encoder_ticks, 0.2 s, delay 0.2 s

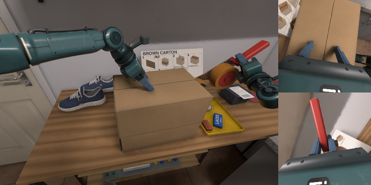R joints 88 94 -106 108 -47 -40 5, 525 -541 335, 95 -25 19, -1 -62 -78, 22. L joints 105 5 -103 67 128 -55 -37, 519 -138 277, 1 -59 -81, -100 -1 -1, 71. Torso joints 483. Base. Head -12 38. Camera 113 -19 553, 77 -16 -61, -21 -98 0
3053,3121,847,3276,1518,1595,2110,22,3240,2101,879,2812,3508,1427,1631,71,483,0,0,2048,1912,2480

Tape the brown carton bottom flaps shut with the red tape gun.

3075,3138,925,3308,1599,1654,1950,0,3233,2095,872,2811,3504,1430,1631,72,482,0,0,2048,1913,2481
